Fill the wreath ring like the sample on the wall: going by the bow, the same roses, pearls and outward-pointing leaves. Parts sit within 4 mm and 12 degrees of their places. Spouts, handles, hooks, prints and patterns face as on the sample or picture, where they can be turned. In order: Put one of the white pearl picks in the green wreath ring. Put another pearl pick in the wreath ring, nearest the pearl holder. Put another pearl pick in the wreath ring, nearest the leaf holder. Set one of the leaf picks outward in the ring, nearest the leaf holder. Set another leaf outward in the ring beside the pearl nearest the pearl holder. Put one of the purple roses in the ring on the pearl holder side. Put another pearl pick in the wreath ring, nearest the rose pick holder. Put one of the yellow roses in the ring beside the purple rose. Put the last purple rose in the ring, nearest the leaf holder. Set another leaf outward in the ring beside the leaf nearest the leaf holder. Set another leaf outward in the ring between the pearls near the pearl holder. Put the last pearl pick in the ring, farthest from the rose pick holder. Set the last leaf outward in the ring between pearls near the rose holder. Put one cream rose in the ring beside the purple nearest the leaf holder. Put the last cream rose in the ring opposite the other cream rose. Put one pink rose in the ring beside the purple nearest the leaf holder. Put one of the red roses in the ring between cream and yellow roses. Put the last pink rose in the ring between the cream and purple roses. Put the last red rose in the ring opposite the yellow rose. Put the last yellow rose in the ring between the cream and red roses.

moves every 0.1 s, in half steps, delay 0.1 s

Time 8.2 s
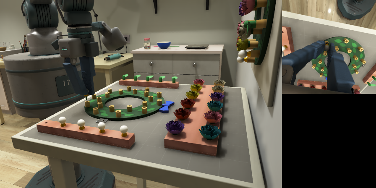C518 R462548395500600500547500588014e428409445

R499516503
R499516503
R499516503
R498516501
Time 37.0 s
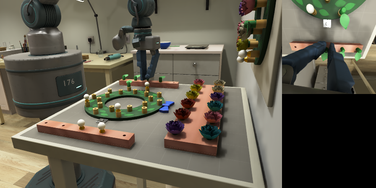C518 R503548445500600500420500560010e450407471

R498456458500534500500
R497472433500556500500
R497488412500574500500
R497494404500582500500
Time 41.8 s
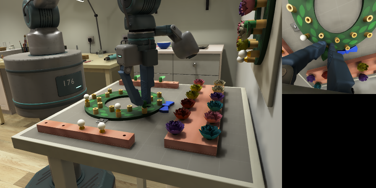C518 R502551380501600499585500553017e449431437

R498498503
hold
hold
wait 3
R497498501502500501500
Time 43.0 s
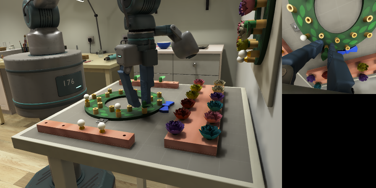C518 R501551380500600500585500553018e449430437

R514446490497494498500
R520446468494484494500
R536462433493468486500
R550482403492454480526
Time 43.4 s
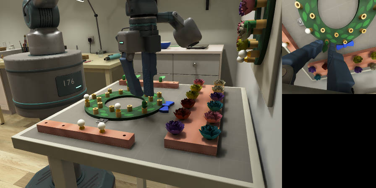C518 R505541375503600498580499560018e447430437

R558498391492450478500
R556502396492452476500
R546506417494460478500
R534508437495470484500
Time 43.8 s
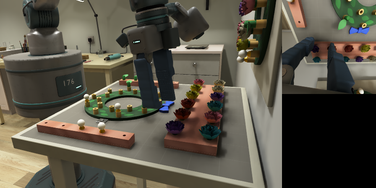C518 R516541354520598497554491584044e448448426

R522510465498482490500
R510508486
R502502499499498498500
R499498503
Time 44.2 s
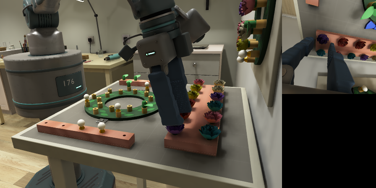C518 R521543346526597499544489589044e449458422

hold
hold
R500504504
R499514505499500498500
R499522505
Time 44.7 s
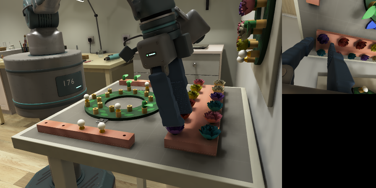C518 R521544346526597499544490589044e449459422

R498524504
R498522501
R497516499
R496508500
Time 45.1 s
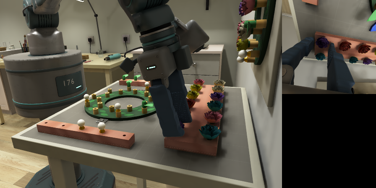C518 R521550346527596498544489589044e449462421

R497502502
hold
R499498503500500500489
hold
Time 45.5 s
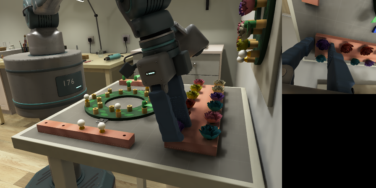C518 R520551346527596499544489589044e449462421

hold
R498496504498500501497
hold
hold
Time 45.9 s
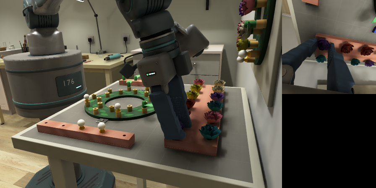C518 R520551346526597498544490589034e449462421

R498496504500500500496
R498496504500500500490
hold
R499496503500500500510
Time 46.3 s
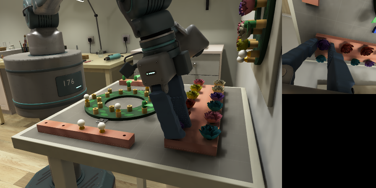C518 R520551346526597498544490589032e449462421

hold
hold
R499498505499500498491
hold
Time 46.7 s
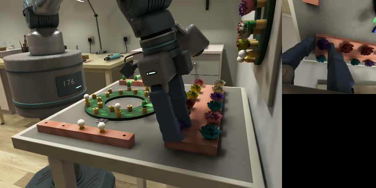C518 R520551346526597498544490589043e449462421

R498496504
hold
hold
R499496505500500500497
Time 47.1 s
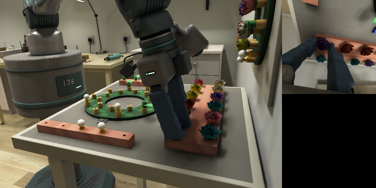C518 R520551346527596498544490589034e449462421

hold
R499496503500500500496
R499498503500500500509
R498498504500500500490
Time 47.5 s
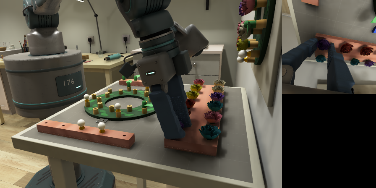C518 R520551346527596498544490589033e449462421

hold
hold
R499496503500500500510
hold
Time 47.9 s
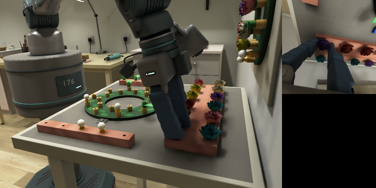C518 R520551346527596498544489589032e449462421

hold
R498496504497500499490
R498496504497500499490
R499496505500500500500
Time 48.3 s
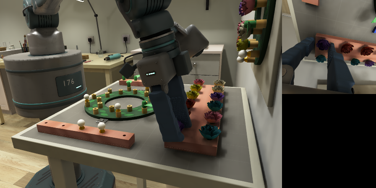C518 R520551346527596498544490589041e449461421

hold
hold
hold
hold
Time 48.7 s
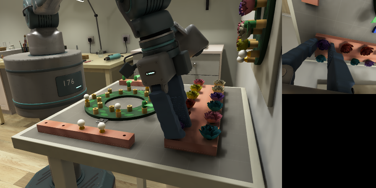C518 R520551346527596498544490589034e449462421

hold
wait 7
R499484503
R498470504
R494454510
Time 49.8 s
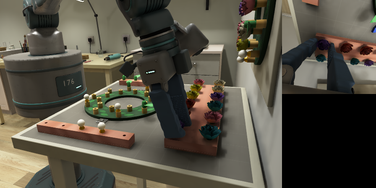C518 R520548346527596498544490589034e449460421

R485450523500496500500
R470454551500488500500
R449468580500480500500
R434482604500476500500
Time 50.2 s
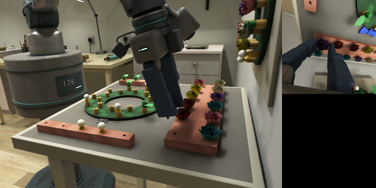C518 R515540355527596500537490593034e445442427

R428492611501474502500
R430502609501474502500
R436506601501476502500
R447512584503480501500
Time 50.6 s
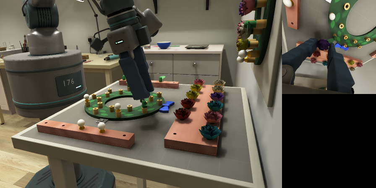C518 R500540377527596504520491598034e438422436

R461516563502486501500
R478518536502492501500
R489512517
R497506507500498502500
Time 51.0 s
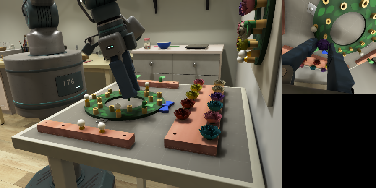C518 R495544385526596506513490599034e436418439

hold
hold
hold
R499506504
R499512506502500500500
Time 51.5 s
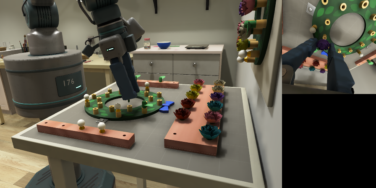C518 R495544385525597507512490599034e436419438

R499516504
R500514502
R500514502
R498514502
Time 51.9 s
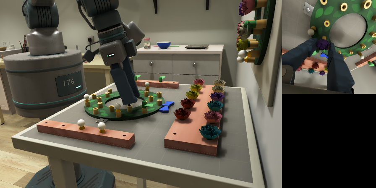C518 R495548386525596508512489599034e437421437

R498514502
R498512502
R498508502
R498504502
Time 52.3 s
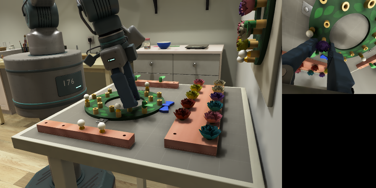C518 R495550386525596507512489599033e438422436

hold
hold
R498498502
hold
hold
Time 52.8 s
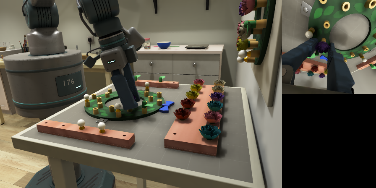C518 R495551386525596507512489599033e438422436

hold
R500496502
R500496502500500500511
hold
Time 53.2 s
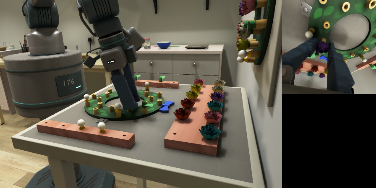C518 R495551386525596508512489599033e438422436

hold
hold
hold
hold
R499482504
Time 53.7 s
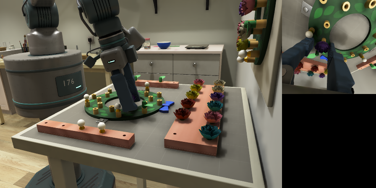C518 R495551386525596508512489599044e438422436

R499466506
R499452506
R499452504498500502500
R494466491497498513500
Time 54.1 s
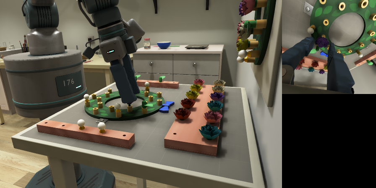C518 R495543386525597507512490599044e436417439

R488486482493498526500
R487500474490498532500
R487502474489500532500
R489500481493500521500
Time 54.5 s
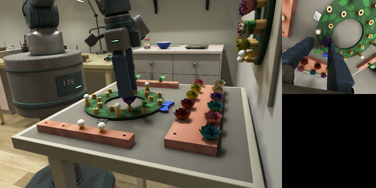C518 R493542381505600502512498599044e441421440

R493498491495500511500
R496502499
R501506504
R501510504
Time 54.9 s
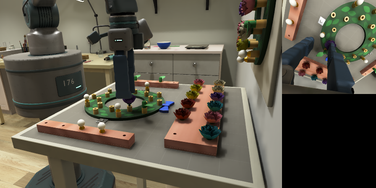C518 R492543380500600500513500599044e442422439

R501512504
R498514502
R498516502
R500516502
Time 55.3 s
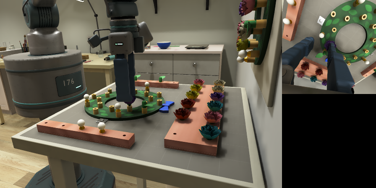C518 R492545380500600500512500599044e443423439

R500514502
hold
hold
R498500502
R498490500
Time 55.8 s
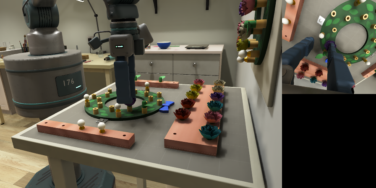C518 R492545380500600500513500599044e443424438

R493478489500498500500
R486470474
R475476443500496500500
R464490418500492500479
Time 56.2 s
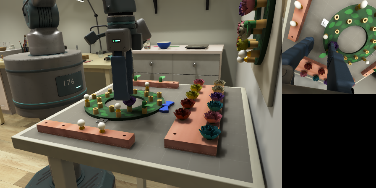C518 R489541373500600500511500599044e440424436

R459500404500492500500
R461502407498492500500
R468506426498494500500
R476508447498496500500
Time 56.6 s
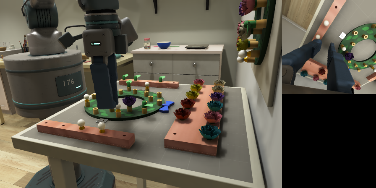C518 R482542355500600501505499600023e437433426

R486508471498498500500
R493506486
hold
R500500502
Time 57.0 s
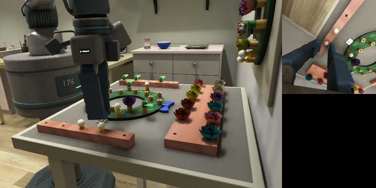C518 R480544350500600500504500600023e436437424

hold
hold
R498504506
R498514506
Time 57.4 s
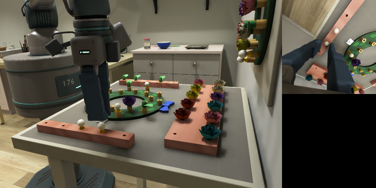C518 R480545350500600500504500600023e436437424

R498522506
R500524504
R500520500
R500516500
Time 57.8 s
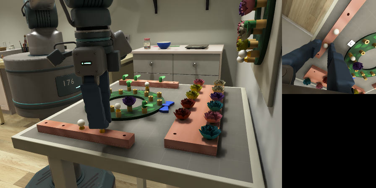C518 R480550350500600500504500600023e437440423

R498510498
hold
R500498500
hold
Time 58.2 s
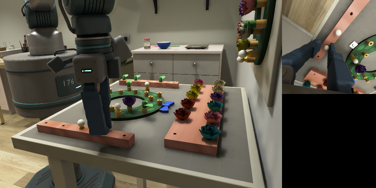C518 R480552350500600500504500600023e437441422

R500498502500498500487
hold
hold
R498496504500502500494
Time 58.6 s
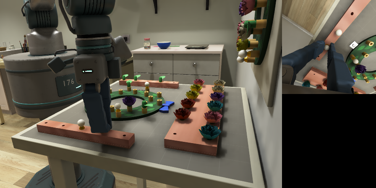C518 R480552350500600500503500600014e437441422

hold
hold
R500496502498498500504
hold
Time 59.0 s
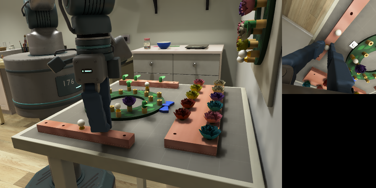C518 R480552350500600500504500600014e437441422

R500496502500500500500
hold
hold
hold
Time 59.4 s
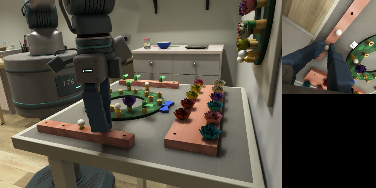C518 R480552350500600500504500600014e437441422

hold
R498484504
R500470504
R504454508
R511448518500496500500
R530456543500492500500
